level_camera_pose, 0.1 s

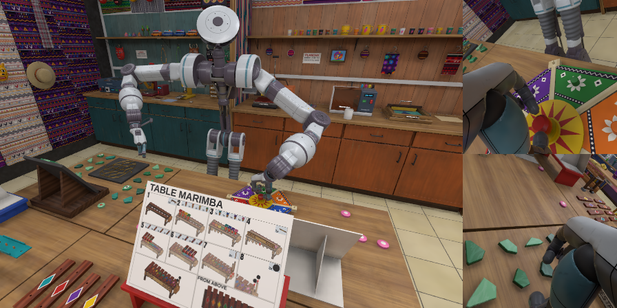R -538 620 1290, -1 100 -1, 37 0 -93, 31, tips 24 22 136, 24 94 137, 9 54 93. L 149 688 963, 1 100 0, 64 -1 -77, 19, tips 24 -30 133, 26 -84 136, 8 -56 79. Base. Camera 1536, 0 43 90, 100 -1 0
R366655572499600499537500407031t500500500i500500500m500500500 L537672491501600500564499423019t500500500i500500500m500500500 B500500500

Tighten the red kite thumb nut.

R366655573499600499537500407031i500499499 L537670491501600500575499433021i500498500m500500506
